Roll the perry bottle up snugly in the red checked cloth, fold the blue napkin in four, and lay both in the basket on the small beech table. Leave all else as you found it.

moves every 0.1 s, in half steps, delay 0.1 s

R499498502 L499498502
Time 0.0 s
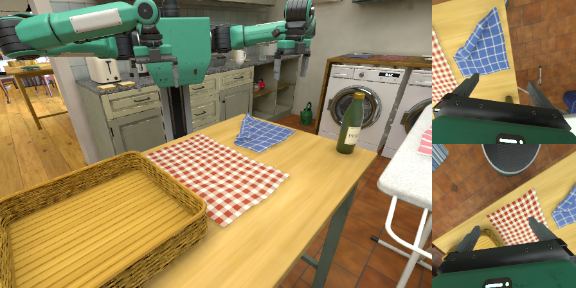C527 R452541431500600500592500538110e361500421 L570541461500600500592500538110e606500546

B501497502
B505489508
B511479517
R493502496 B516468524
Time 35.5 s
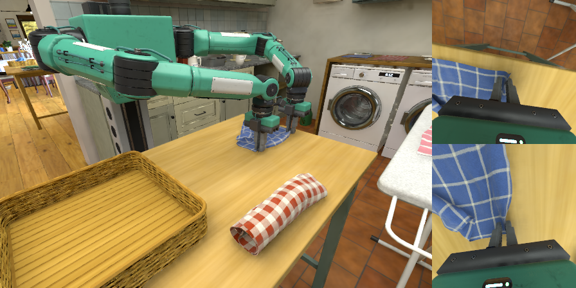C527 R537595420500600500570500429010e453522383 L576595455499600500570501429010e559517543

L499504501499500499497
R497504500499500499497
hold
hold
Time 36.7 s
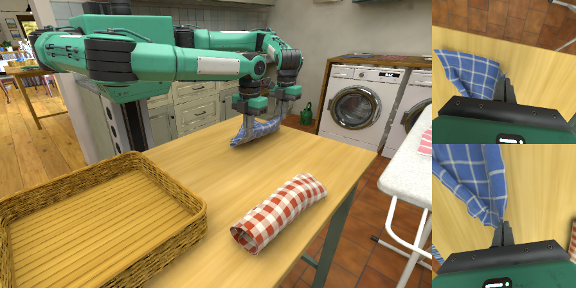C527 R525577418500600499570499429002e444511371 L563577453500600499570499429002e559512546

R410432493501504501500e473480471 L414432489500502500500e504476480
R407434493501504501500e444466454 L411432489500504500500
R408432492e437452455 L414432489
R413428493500504500500 L418430488501502501500
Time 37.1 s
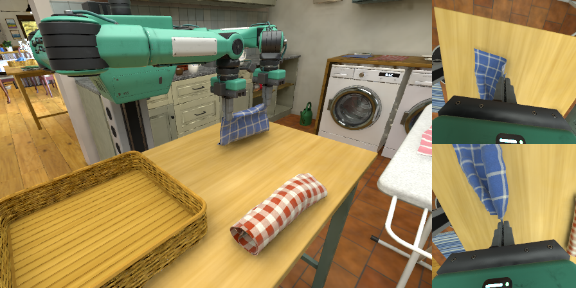C527 R504560416500600500568499427002e429499357 L543560451500600500568499427002e560504541

R425428495 L430428491
R441422495501502501500 L442420493500502500500
R453418497 L454420494
R463424496 L463426496e498464472
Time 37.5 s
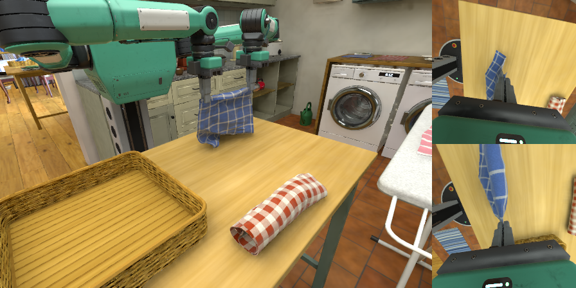C527 R490546415501600500567500426002e421493353 L531546449500600500568500426002e560500536

R479458492 L479458492e500476479
R493496487 L495496486
R509528478 L509528478
R522546471 L522544471
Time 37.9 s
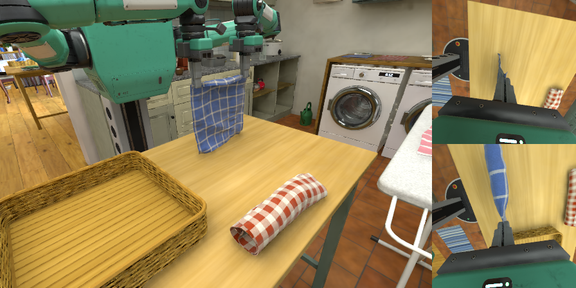C527 R486537413500600500567500426002e416488352 L526537447500600500567500426002e560495532

R531554463 L531552463
R537552455 L537554455
R540554449 L540554452
R542554451 L542552451e503520465
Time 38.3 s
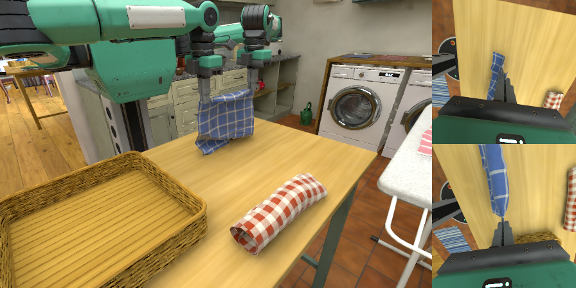C527 R494550404499600500567501426002e418497351 L534550437499600500568501426002e561502525

R542552451 L542552451e502516463
R542550451 L542550451
R543550450499500499500 L543550450
R543546450 L543546450
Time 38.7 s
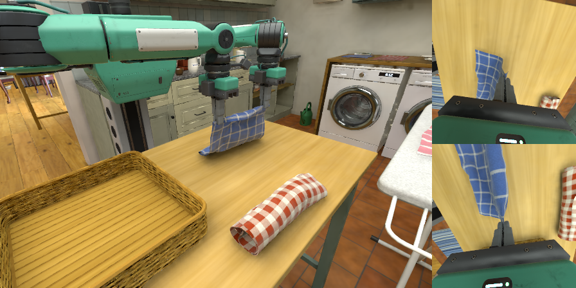C527 R503560394499600501567501426002e420502351 L543560428499600501568501426002e562504519

R533538459 L534540460
R522528471 L522528471
R509512486 L511512485
R500502497
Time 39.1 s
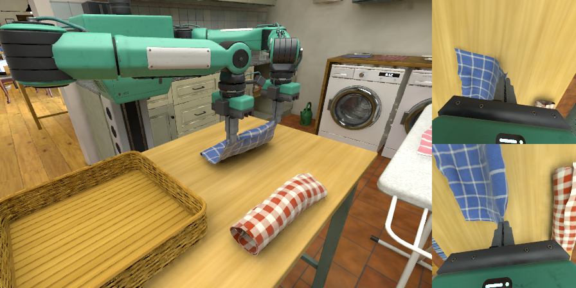C527 R511569385500600500567500426002e423507353 L551569419500600500568501426002e561509511

hold
hold
R512498484 L512500484
R528500466 L528502466e494500464
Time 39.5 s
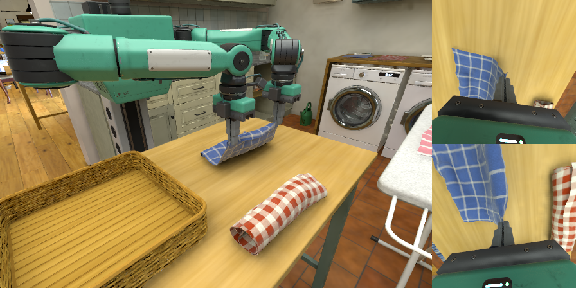C527 R511570385500600500567500426002e424508353 L552570418500600500568500426002e561509509

R539502454 L539502454e492498450
R542504451 L542502451e491502449
R537502455 L539500456e491506454
R530500464 L530500464e490506460
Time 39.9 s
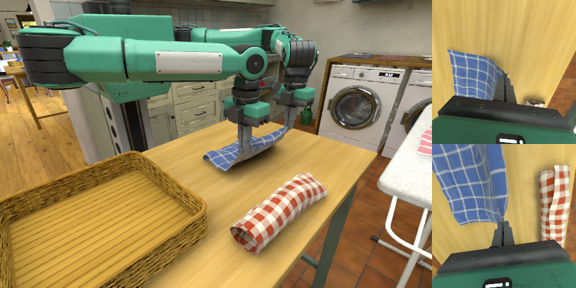C527 R519571376500600501567501426002e428509356 L559571409499600501567501426002e560509502

R515498481 L515498481
L503498494
hold
hold
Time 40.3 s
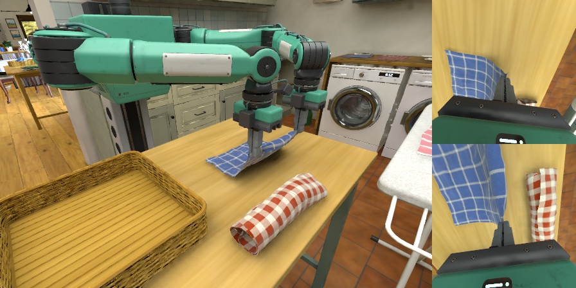C527 R524571371500600500567500426002e431509358 L564571404500600500568500426002e559510497

hold
R484498515496500498500 L485498514497502497500
R467496533493502495500 L470496530495502494500
R454494548492502491500 L457492548490502493500
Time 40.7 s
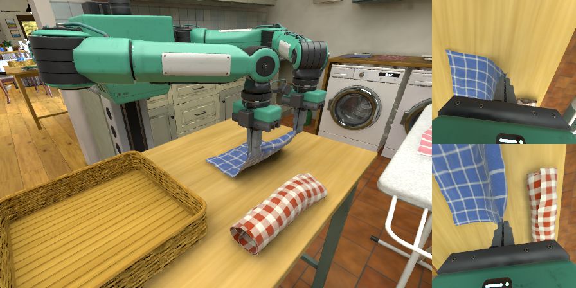C527 R522571373501600498567498426002e428509356 L562571406501600499567498426002e560510502

R447496557489502488500 L448494556488502490500
R444504560485502487500 L445502558486502488500e508498565
R446512560485502487500 L447512557485502487500
R449522557485500487500 L449522554482502486500
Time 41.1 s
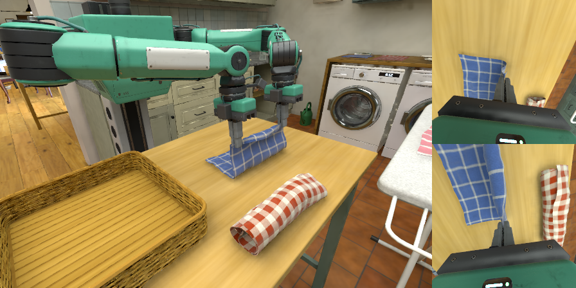C527 R512571384509599490565486426002e422506352 L553571417509599490566487426002e561509514

R451532553485500487500 L452532552484500488500
R457538545488500490500 L458538546488500490500
R466544537490500493500 L464542538492500491500
R473548527 L472546529496500496500
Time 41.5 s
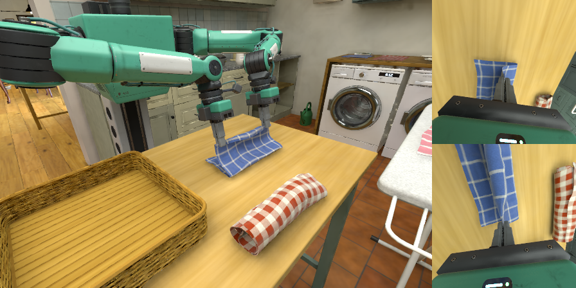C527 R501579396519596478563471428002e420509351 L542579429519596478563471428002e562514528

R479546522499500499500e507520505 L479546522499500499500
R482542516 L484542515e500516506
R487534512 L487534512e499512499
R491518508 L493516507e500506500
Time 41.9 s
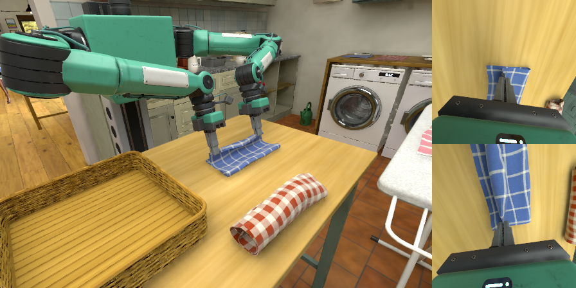C527 R498588400520595477563469428002e421512351 L539588433520595477563470428002e561517530

Le500502497
R497498500 L499498501
hold
R497498500499500499500 L497498500
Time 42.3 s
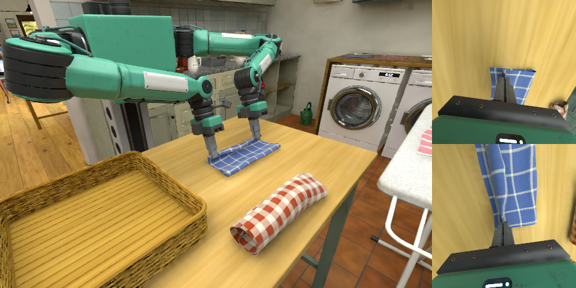C527 R497590401520595477563470428002e421513352 L538590434520595477563470428002e561518530

hold
L497498500499500499500
hold
hold
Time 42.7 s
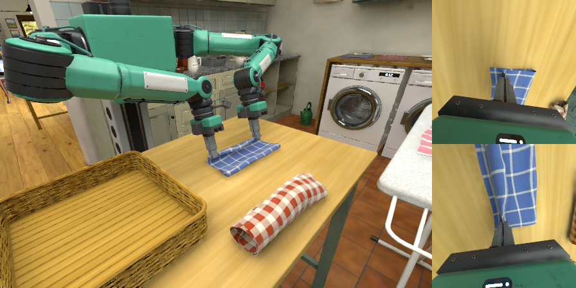C527 R497590401520595477563469428002e421513352 L538591434520595477563469428002e561518530

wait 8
R497498500500500500540 L499498501500500500540
R497498500500500500540 L499498501500500500540
R499498501500500500540 L497498500500500500540
R499498501500500500540 L497498500500500500533
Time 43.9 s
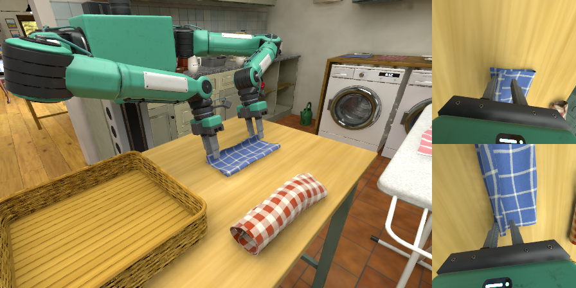C527 R497590401520595477563469428044e421513352 L538591434520595477563469428050e561518530

hold
hold
R499502499506500503500 L499502499507500505500
R499508499516500512500 L499508499516500512500
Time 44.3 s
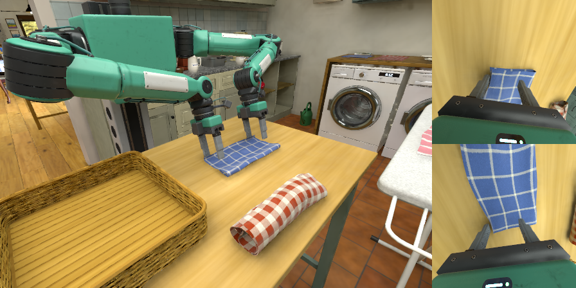C527 R497591401519596478563471428066e421514352 L538591434519596479563472428065e561518530

R500512497525500521500 L500510497525500521500
R499514499529500525500 L500512497529500525500
R490510509525500521500 L490508509525500521500
R473504527515500513500 L472502529515500513500
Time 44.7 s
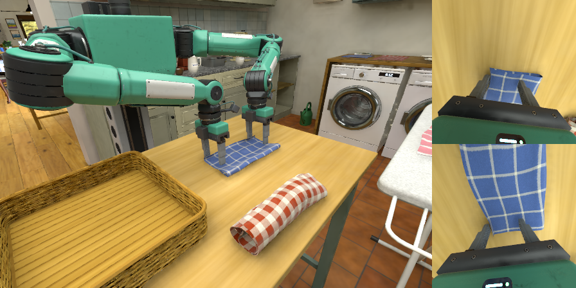C527 R497594401503600497566496425066e420518351 L538594434502600497566496425065e561518523

R460498542505500506500 L458496543
R454492550 L454492550501500501500e500494530
R452490552 L455490552e499492528
R454490550 L454488550e497494527
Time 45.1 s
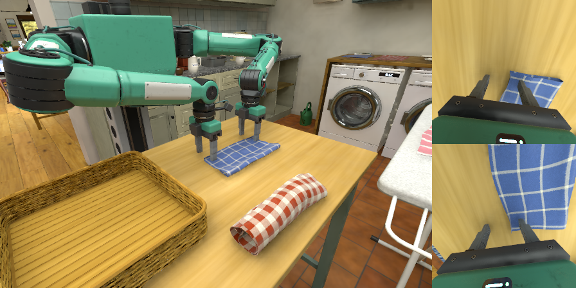C527 R489593410500600499566499425066e420518351 L530593443500600499566500425065e561518527

R464472538 L463472539
R484440518503500500500 L478442517500496500500
R508428482503500497500 L484432485501482499500
R534442442505498493500 L477450451503458500500
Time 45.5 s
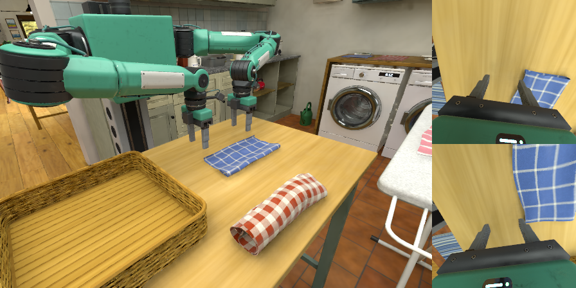C527 R485582415501600500566499425066e418513350 L523583448500600499570499429065e561514531

R555460415507496490500 L471472427501440501500
R562472402508496488500 L468486418500430500500e500500408
R564478401506498486500 L467494419500428500500e494500405
R564478401506498486500 L464496419500428500500
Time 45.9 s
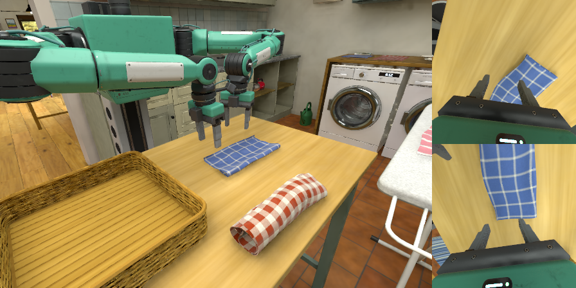C527 R496576397508600505568498426066e413512347 L518579433500600500594500465065e562513517

R564482401505496487500 L465496421500432500500
R562486402505496487500 L467498422499436499500
R562490405505496487500e507508505 L466500425499440499500
R562492405506496489500 L468500426500442500500
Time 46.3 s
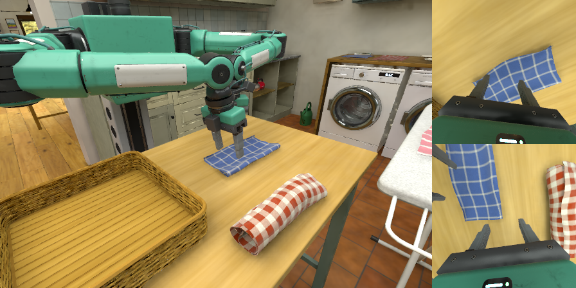C527 R512573373518598511570495428066e411514346 L510579414500600500598500520065e557515492

R561494406506498489500 L469500428500446500500
R559498411503498489500 L469504431499448499500
R559500411503498489500 L472502436499452499500
R558500412503498489500 L477500448500460500500
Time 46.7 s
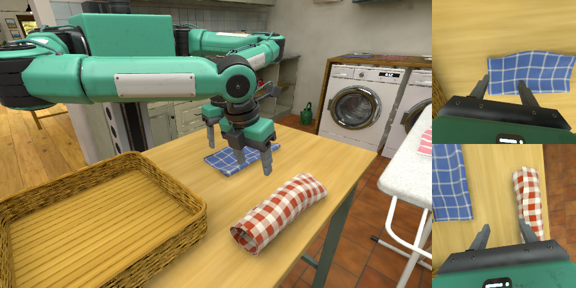C527 R524572355524596515570494429066e416516349 L504580400500600500585500553065e552516480

R550500424503498492500 L485498465499474501500
R539498445502498493500 L492498486497490500500
R524498470
R509498492
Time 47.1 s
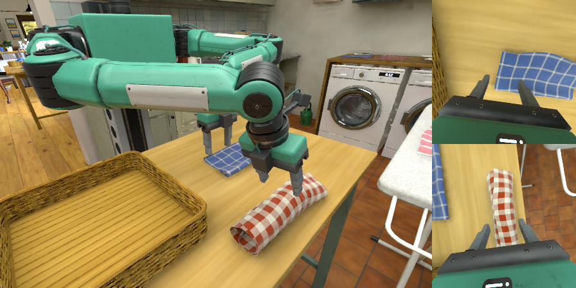C527 R534572339529594519571492430066e429518357 L501580393500600500575500566065e548518473

R500498500499500499500 L500498503500500500500
hold
hold
hold
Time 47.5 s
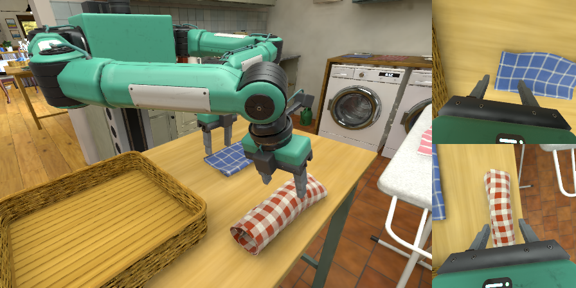C527 R535572339530594519571491430066e429518357 L502580393500600500575500566065e548518473

hold
R497498506 L500500503
Le501498501
R498498504
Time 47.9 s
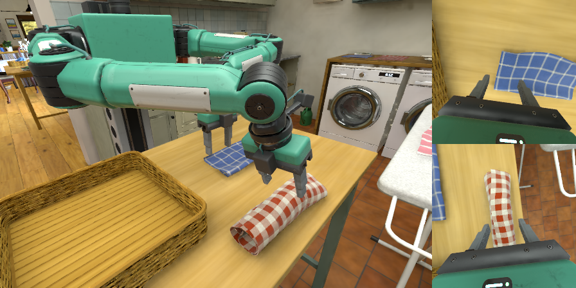C527 R535573339530594519571491430066e429518357 L502580393500600500575500566065e549517473

hold
hold
R499498501500500500532 L499510501500502500475
R499502501 L497522500500504500500
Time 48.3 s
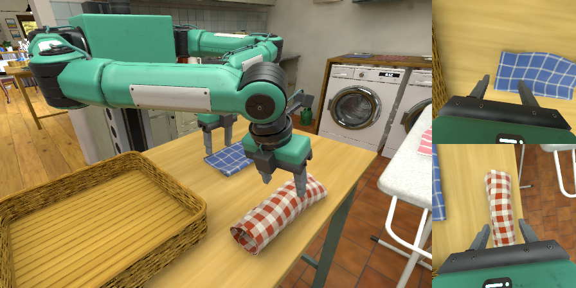C527 R535573339530594519571491430066e429518357 L502580393500600500575500566065e549517473

R497514503500502500500 L497534500500506500500
R496528504500504500500 L496540498500508500500
R496540504 L496536498
R497544503 L497530500499502499500
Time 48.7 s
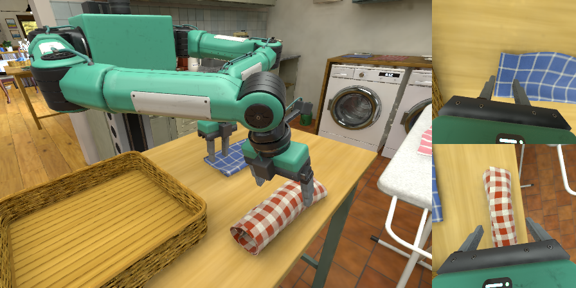C527 R535577339530594518570491429098e429520357 L501588393500600500578500562040e548521472

R497546503 L499526501499502499500
R498546504 L499520501e497508497
R499540501 L499518501e497506497
R497532500 L499514501
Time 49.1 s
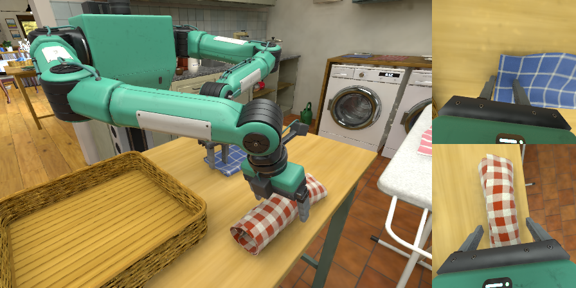C527 R535589340530594518570492429098e430526359 L501594393500600500579500561040e547524472

R496516501
R497504503 L499504501
hold
hold
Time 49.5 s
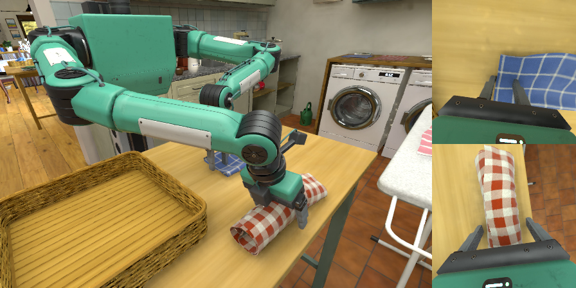C527 R535591340530594518570491429098e430527360 L501595393501600500579499561040e547524472

hold
hold
hold
R497498500
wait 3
R497498503500500500492 L499504501499500501492
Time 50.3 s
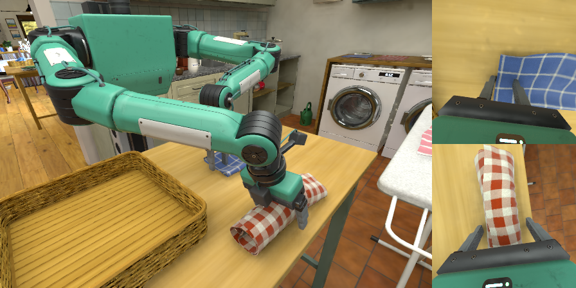C527 R535591339530594518570491429098e430528360 L501595393501600500579499561040e547524472

hold
R499498501500500500492 L499504501500500503492
hold
R499498501500500500492 L497504503500500500492
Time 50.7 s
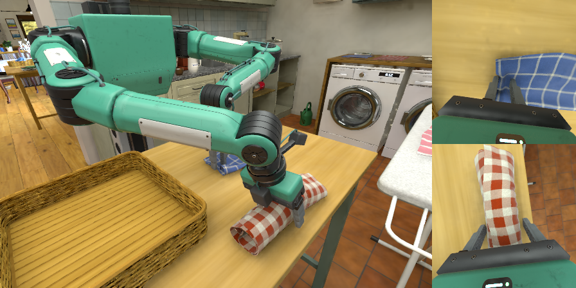C527 R535591339530594518570492429083e430528360 L501595393500600500579500561026e547524472

hold
R497496503500500500492 L497504500500500500492
hold
R499498501500500500492 L499504501499500501496
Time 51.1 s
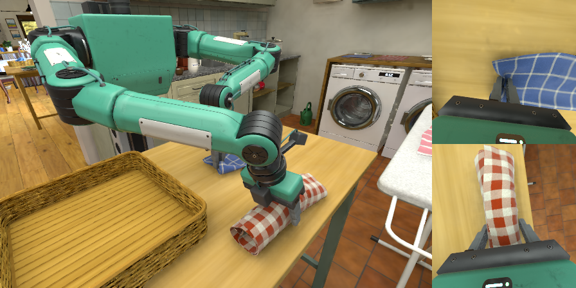C527 R535591339530594518570492429067e430527360 L501595393501600500579499561011e547524472

hold
R497498503499500499492 L498504504500500500497
hold
hold
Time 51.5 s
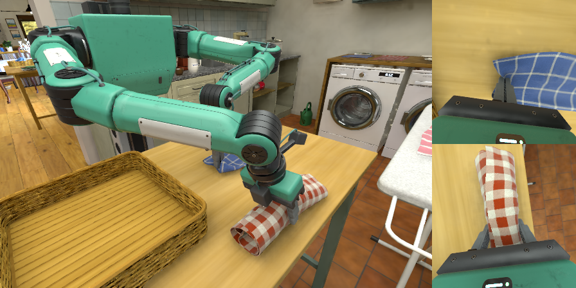C527 R535591339530594518570491429059e430527360 L501595393500600500579500561002e547524472

hold
R499498501500500500492
hold
hold
R499478501 L501492504
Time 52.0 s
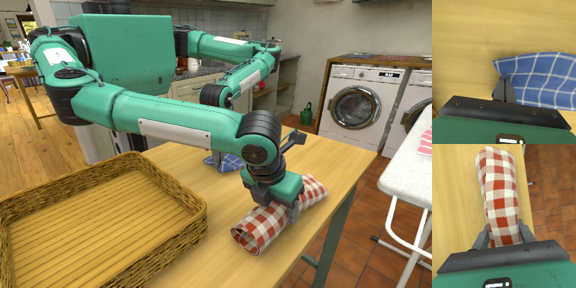C527 R535591339530594518570491429059e430527359 L501595393500600500579500561002e547524472

R499456501 L503480506
R497438503 L504466507
R496426501 L505458509500498500500
R497424503 L511454512
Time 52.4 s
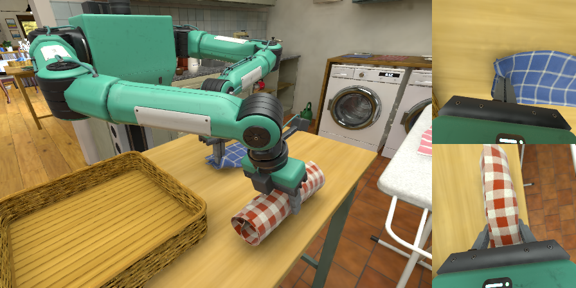C527 R535580339530594518570491429059e428522357 L502589394500600500579500561002e548522474

R494426503 L516454518
R480428499 L522456524e513474520
R462432491501502501500 L526458528501498499500
R436452486 L530464532504496496500
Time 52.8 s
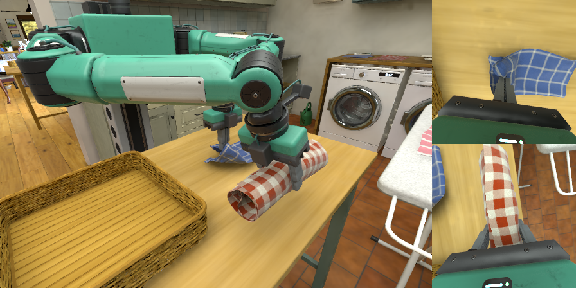C527 R532567339530594518570491429059e426516355 L507580398500600500579500562002e551517477

R413476479 L535470536506496495500
R401494474501500499500 L537478537507496493500
R399502476 L538482538507496490500
R399504476 L539490540509498489500
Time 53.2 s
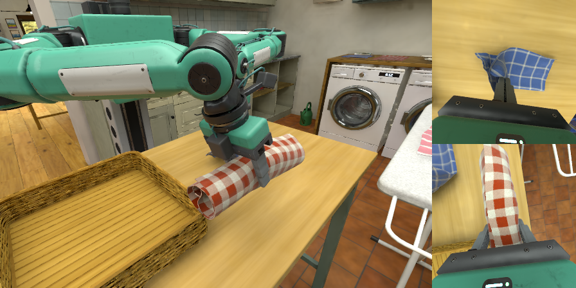C527 R511562333531594518569491428059e402514343 L515574406506600505576493564002e555512486

R398502477e408498473 L542500543510498488500e506486522
R398502477501502501500e409500480 L543508542510496488500e509492519
R398502474e409504486 L542514540509496489500e509496519
R399504476 L537520537509498489500
